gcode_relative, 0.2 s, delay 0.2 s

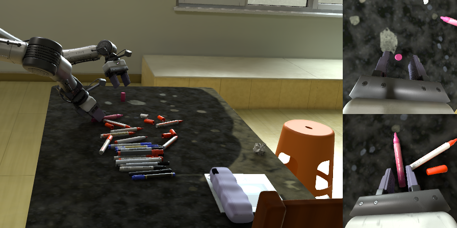R 568 -46 27, 61 31 -73, 46 -89 0, 30. L 682 233 79, 36 -54 -76, -83 -56 0, 48. Base. Camera 499 -1872 654, 18 93 -32, 98 -17 6

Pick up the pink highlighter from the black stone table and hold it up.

T1 G91 G1 X-0.2 Y0.3 Z-0.7
